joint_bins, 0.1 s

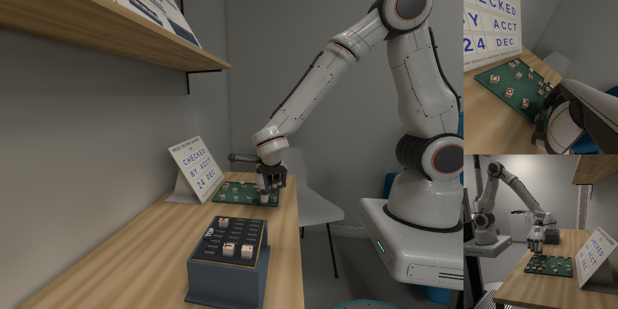R joints -8 14 128 -69 65 114, 497 -92 14, 1 -6 -100, 6 -100 6, 3, tips 25 49 155, 26 84 157, 9 62 98, -14 58 87, -30 57 79. Torso joints 440. Base. Camera 418 679 379, 24 -94 -24, -97 -24 -3

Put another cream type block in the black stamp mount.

128 128 128 128 128 128 1 128 128 128 128 127 128 128 128 127 128 128 127 128 129 126 128 128 128 128
